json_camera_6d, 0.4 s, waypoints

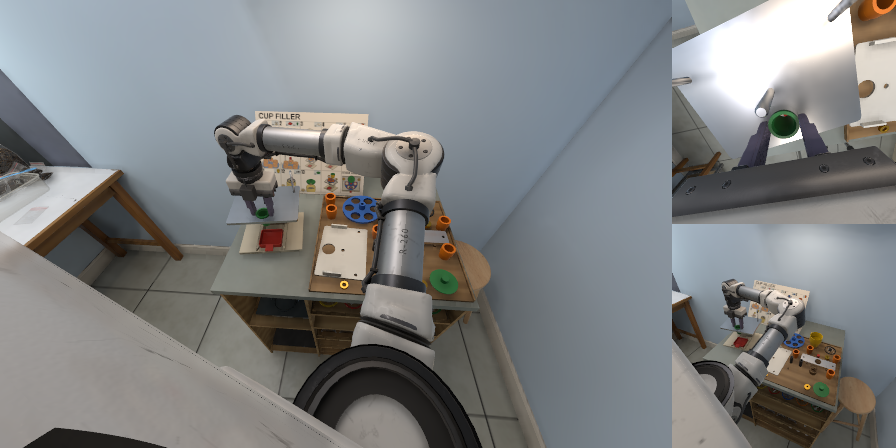R -211 -38 641, 0 67 74, 100 4 -5, 40. Base. Camera 1400, 0 -67 -74
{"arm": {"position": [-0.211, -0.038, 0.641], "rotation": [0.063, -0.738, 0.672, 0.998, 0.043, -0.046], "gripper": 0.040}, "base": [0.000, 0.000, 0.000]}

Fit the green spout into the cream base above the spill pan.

{"arm": {"position": [-0.211, -0.039, 0.640], "rotation": [0.062, -0.736, 0.674, 0.998, 0.049, -0.039], "gripper": 0.051}, "base": [0.000, 0.000, 0.000]}
